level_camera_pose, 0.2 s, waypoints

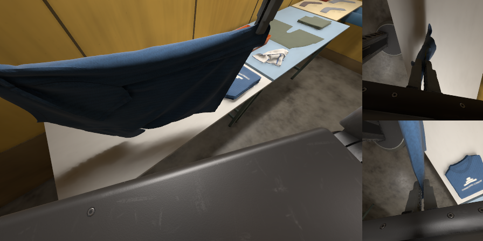R 201 147 360, 0 100 0, -26 0 97, 6. L -393 147 197, 0 100 0, -26 0 96, 7. Base. Head -15 60. Camera 1491, 0 87 50, 100 0 0
R550537340500600500474500597006 L402537299500600500474500596007 B500500500 E500500

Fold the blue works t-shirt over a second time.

R550537340500600500475500597007 L402537299500600500473500596007 B500500673
